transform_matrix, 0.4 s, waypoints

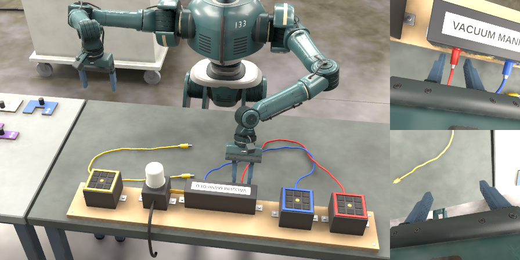R 395 -390 247, -1 0 -100, -6 -100 0, 91. L 613 110 71, 47 -1 -88, -1 -100 1, 36. Base. Camera 1657 130 1185, -75 -12 -65, -14 99 -2
right matrix: 0.998 -0.061 -0.014 0.395 -0.061 -0.998 -0.001 -0.390 -0.014 0.001 -1.000 0.247; gripper: 0.091
left matrix: 0.884 -0.006 0.468 0.613 -0.003 -1.000 -0.008 0.110 0.468 0.005 -0.884 0.071; gripper: 0.036
base: 0.000 0.000 0.000

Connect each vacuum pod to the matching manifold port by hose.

right matrix: 0.898 -0.430 -0.099 0.439 -0.428 -0.903 0.043 -0.315 -0.108 0.003 -0.994 0.194; gripper: 0.038
left matrix: 0.885 -0.005 0.465 0.562 -0.001 -1.000 -0.008 0.142 0.465 0.006 -0.885 0.133
